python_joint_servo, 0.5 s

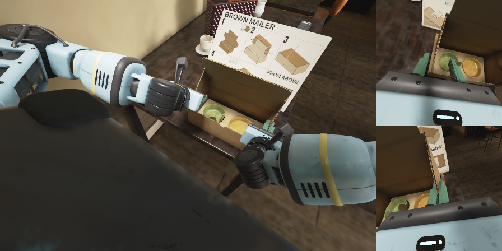R joints 125 0 -134 106 -164 88 136, 564 -9 134, 95 2 -33, 2 -100 0, 2. L joints 104 59 -97 133 -162 75 90, 518 243 161, 77 3 -63, 5 -100 0, 49. Torso joints 377. Base. Head 35 57. Camera 183 40 565, 45 31 -84, 58 -82 0
right.servo_j([2.176, 0.002, -2.342, 1.851, -2.856, 1.530, 2.378])
right.gripper.move(0.002)
left.servo_j([1.808, 1.032, -1.691, 2.325, -2.820, 1.318, 1.574])
left.gripper.move(0.049)
torso.move(0.377)
base.move(0.000, 0.000, 0.000)
head.move(0.614, 0.993)

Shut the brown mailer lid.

right.servo_j([2.175, -0.005, -2.344, 1.848, -2.857, 1.546, 2.376])
right.gripper.move(0.000)
left.servo_j([2.008, 1.046, -1.666, 2.402, -2.547, 1.377, 1.219])
left.gripper.move(0.085)
torso.move(0.376)
